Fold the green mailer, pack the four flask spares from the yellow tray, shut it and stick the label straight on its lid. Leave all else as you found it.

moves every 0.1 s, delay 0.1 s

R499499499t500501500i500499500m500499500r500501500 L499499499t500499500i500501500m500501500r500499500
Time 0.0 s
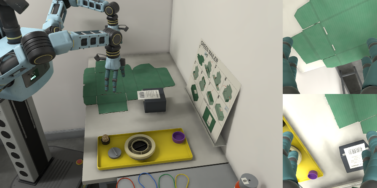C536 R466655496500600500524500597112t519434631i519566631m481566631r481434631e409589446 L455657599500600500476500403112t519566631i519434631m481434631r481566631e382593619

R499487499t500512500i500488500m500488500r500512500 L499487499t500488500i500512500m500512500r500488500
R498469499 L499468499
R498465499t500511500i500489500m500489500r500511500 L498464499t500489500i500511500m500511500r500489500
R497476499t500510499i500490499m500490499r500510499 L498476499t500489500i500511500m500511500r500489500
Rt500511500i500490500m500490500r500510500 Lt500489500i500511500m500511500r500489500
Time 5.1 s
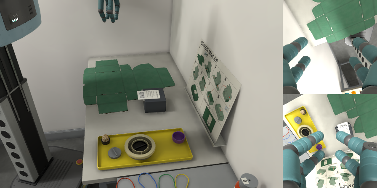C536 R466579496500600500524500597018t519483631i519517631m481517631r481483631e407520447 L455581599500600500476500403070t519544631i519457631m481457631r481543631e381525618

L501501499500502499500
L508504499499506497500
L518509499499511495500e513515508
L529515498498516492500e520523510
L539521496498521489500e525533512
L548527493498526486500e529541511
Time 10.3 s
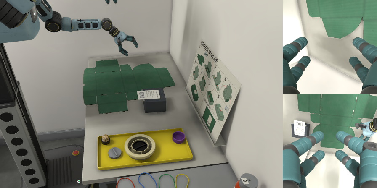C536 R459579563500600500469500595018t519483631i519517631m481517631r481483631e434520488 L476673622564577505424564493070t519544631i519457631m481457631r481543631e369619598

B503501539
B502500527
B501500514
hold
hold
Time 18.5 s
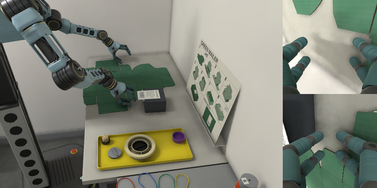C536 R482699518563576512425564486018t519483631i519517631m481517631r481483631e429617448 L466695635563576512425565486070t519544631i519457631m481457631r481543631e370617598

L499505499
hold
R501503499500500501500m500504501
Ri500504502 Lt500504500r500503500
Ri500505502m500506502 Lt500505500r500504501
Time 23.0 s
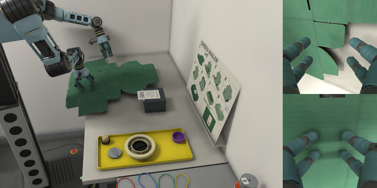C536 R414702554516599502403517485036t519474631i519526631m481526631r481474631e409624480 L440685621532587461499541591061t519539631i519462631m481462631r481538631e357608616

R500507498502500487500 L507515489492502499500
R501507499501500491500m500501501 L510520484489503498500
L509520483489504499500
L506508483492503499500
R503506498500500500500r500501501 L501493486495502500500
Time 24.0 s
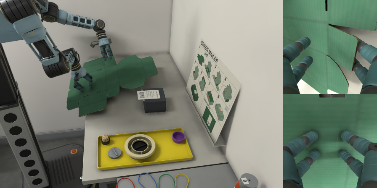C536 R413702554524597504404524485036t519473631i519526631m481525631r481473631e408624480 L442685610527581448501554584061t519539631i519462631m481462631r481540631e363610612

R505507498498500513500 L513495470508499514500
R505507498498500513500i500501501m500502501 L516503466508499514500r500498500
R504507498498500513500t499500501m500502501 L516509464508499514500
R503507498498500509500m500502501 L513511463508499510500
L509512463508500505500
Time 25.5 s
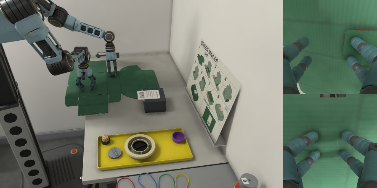C536 R415702554499600500401499485036t518474631i519527631m481526631r481474631e411623482 L451693582505594467486533593066t519541631i519460631m481459631r481539631e377612600

Ri500499500r500498501 L495456529496500500500
L495459530494500499500t500499500
L497472522
L498486511
hold
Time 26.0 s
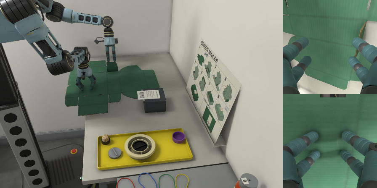C536 R415702554500600500401500485036t518474631i519527631m481526631r481474631e411623482 L449676593506592462486539591067t519542631i519459631m481459631r481541631e371608610

Ri500499500
Rt501498501r500498501 L500499500
hold
Rt501497501m500501501
Rr500498501 L501500500
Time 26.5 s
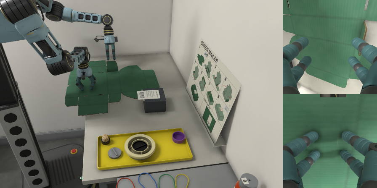C536 R415702554500600500401500484036t519474631i519527631m481526631r481474631e411623482 L449674594506592461487540591066t519542631i519459631m481459631r481541631e371608611

Rt500497501i500498501
hold
L500500500
hold
Ri500499500
hold
R500503497m500502500 L488503502499493499500t500488500i500512500m500512500r500488500
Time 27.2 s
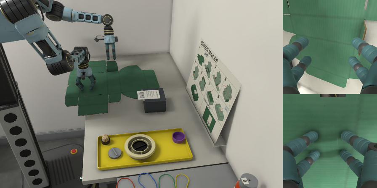C536 R414702554500600500401500484036t519474631i519526631m481526631r481473631e411623482 L449674594506592461487540591066t519542631i519459631m481459631r481541631e371608611

R500493497 L466507506496481495500
R500489497 L458507507495478494500t500488500i500512500m500512500r500488500e433504520
R499489499t500499500i500501500 L469503504496485495500t500488500i500512500m500512500r500488500e455495518
Rt500502499m500499500r500501499 L486499500498494498500t500492499i500511498m500511498r500488498e484489514
L497500498t500496500i500505500m500505500r500495500e499490509
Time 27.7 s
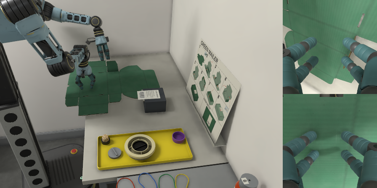C536 R414699554500600500401500484038t519472632i519526631m481527631r481472632e412623480 L438676596521589460470545584035t519525631i519474631m481474631r481527631e353609616

Re509497502 Lt500493498i500511497m500511497r500489497
R502500499t500497500i500504500m500503500r500497500e515495502 L499501499500499500500t500499501i500501501m500501501r500500501
R508500501t500485500i500516500m500515500r500485500e516493505 L480503503498489497500t500492498i500512496m500512496r500488496
R518500504500501500500t500481500i500519500m500519500r500481500 L457507506495477494500t500502501i500497501m500497501r500503501
R526500507 L440510509493468491500
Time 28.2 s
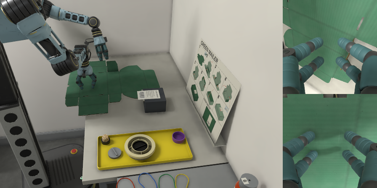C536 R417699554500600500401500484052t519465631i519534632m481533632r481466631e416622481 L435677597525588460464547581018t519518630i519484629m481484629r481516629e350606619

R528500508 L434510508493465490500
R530500508t500498500 L436513502493464490500
R531501507r500499500 L440515491492463490500
R532501507 L445518477491463489500
R530501507 L447519469491463489500
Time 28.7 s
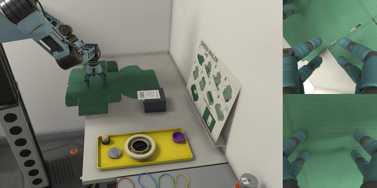C536 R430699558499600499401499485075t519454631i519545631m481545631r481455631e420618487 L408683599556579474436561546026t519522631i519479631m481479631r481521631e318595621

R522500505501501499500 L446522467492462489500
L444524469493461490500
R502499499 L447527469495465492500
L453530469496471493500
R500500499500500500500 L468536475497481496500
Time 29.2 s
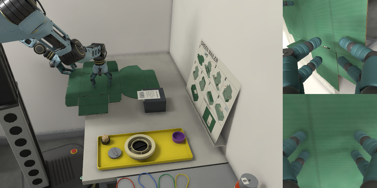C536 R437699560500600500401500486075t519454631i519545631m481545631r481455631e422615491 L385693585575566503434575501027t519522631i519479631m481479631r481521631e293600584

L482540484498490498500
R501504501 L493531493
R501508500 L499517497
R500511499 L510505500
R499512498 L523499502
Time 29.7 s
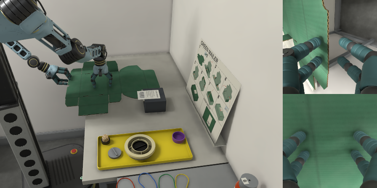C536 R437701560500600500401500486075t519454631i519545631m481545631r481455631e422614492 L379706580576564511437577491027t519522631i519479631m481479631r481521631e296606573

R499509498 L525487502500500505500
L519475501499500510500
L515467501498500515500e496491447
Ri500501500 L515466503497500518500
L519468504497500520500
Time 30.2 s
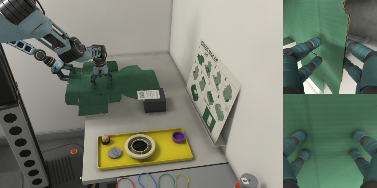C536 R437702560500600500401500486075t519454631i519545631m481545631r481454631e421614494 L387698580567573509427568490029t519524631i519479631m481479631r481524631e296606563

L524471505498500521500r500498499
L529476506498499521500t500494499i500506499m500506499r500491498
Rt499502500i500502500 L533480506498499520500t500490497i500512497m500512497r500485496
Rm500502500 L538485506498499515500t500486495i500517494m500517494r500479493e542529501
L542490507t500490496i500510496m500510496r500485495e537528515
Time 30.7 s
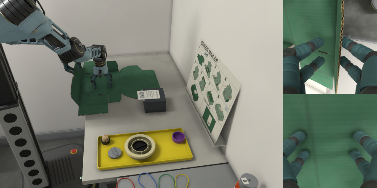C536 R437702560500600500401500486075t519454631i519545631m481545631r481454631e421614494 L397688582542591506410542487019t519521631i519486629m481486629r481521631e310611545

Rr500501500 L544498507t500494499i500503499m500503499r500491497e534525518
Ri500502501 L542506506500500501500t500499501i500497502m500497502r500498500
L532507504t500501502i500495503m500495503r500500501
Rt500502501m500502501r500502501
L496496499t500499500i500500499m500500499r500499500
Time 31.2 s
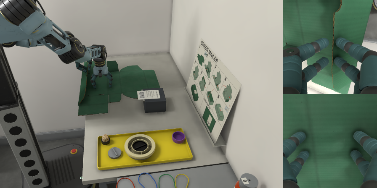C536 R437702560500600500401500487075t518454631i519545631m481545631r481454631e421614494 L413688585536593505408537487011t519517630i519490629m481490629r481516630e325622550

L478489496t500499499i500502498m500502498r500499499
L465485495t500501499i500500498m500500498r500502499
L460485494501500498500t500504499i500497499m500497499r500505499
R499509497 L459483494501500495500i500496500m500496500
L460481495501501493500r500502500
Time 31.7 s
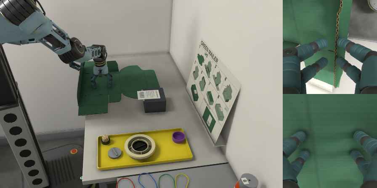C536 R437702560500600500401500486075t518455631i519546631m481546631r481454631e421614494 L401683583538592506409538487015t519519630i519489627m481489627r481519629e315617548

L463484512497504496500t500512501i500483503m500483503r500513501
L467492533492508502500t500513501i500481503m500481503e473491543
L470498550488510506500t500511501i500483503m500483503r500512501e484502562
Rt500501500 L471500557486512507500i500489502m500489502r500506501e492504566
L471500557486512508500r500503501
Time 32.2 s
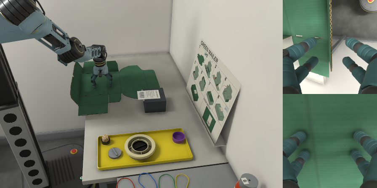C536 R437702560500600500401500486075t518455631i519546631m481546631r481455631e421614494 L385678593538592493408538491046t519533631i519470630m481470630r481532630e300609558

Rr500501500 L472502556487512508500r500502501
Rm500501500 L479516544490509506500t500501500
L487536529493506504500
L495552513
L499558504
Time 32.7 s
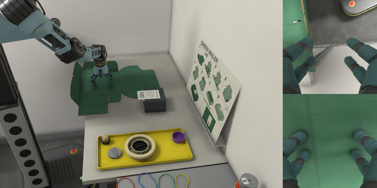C536 R437702560500600500401500486075t519455631i519546631m481546631r481455631e421614493 L374686613528592473404529500051t519534631i519467631m481466631r481534631e302610582

Ri500501500 L502543501
L505520502
L515498505
Rt500500501 L526486506
L535480502
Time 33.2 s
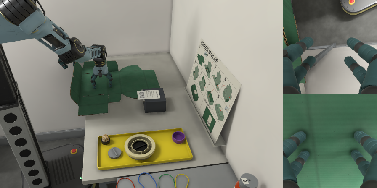C536 R437702560500600500401500486075t519455631i519546631m481546631r481455631e421614494 L377698614527592473404528500051t519534631i519466631m481466631r481534631e309615585

Rr500500501 L538479495
L536481484i500499500e514508498
L533483475i500498500
Rt500499500m500500501 L526488466
Ri500500501 L517494460i500497500
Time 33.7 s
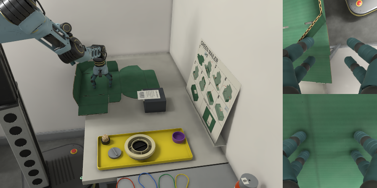C536 R437702560500600500401500486075t519455632i519546631m481546631r481455631e421614494 L392690609527592473404528500050t519534631i519468631m481466631r481534631e315618586

L506501457
L497506456i500496500
L486512461
L479515467
Rr500500499 L481513479
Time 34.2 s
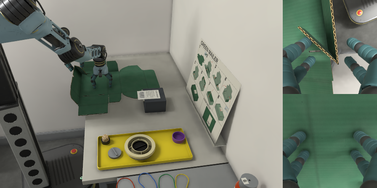C536 R437702560500600500401500486075t519454631i519545631m481545631r481454631e421614494 L392692591527592473404528500054t519534631i519464631m481466631r481534631e312618578

Ri500501500m500501500
L503496500i500501500
L512485506i500502500
L516475509e506504506
Rr500500501 L514468510i500503500e504502506
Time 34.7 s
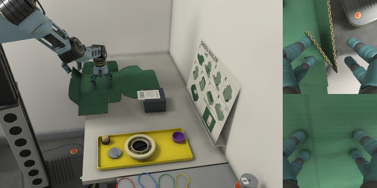C536 R437702560500600500401500486075t519454631i519545631m481545631r481454631e421614494 L390691589527592473404528500054t519534631i519464631m481466631r481534631e309616575

Rt499500500 L511463510
L507461509
L504471506
hold
hold
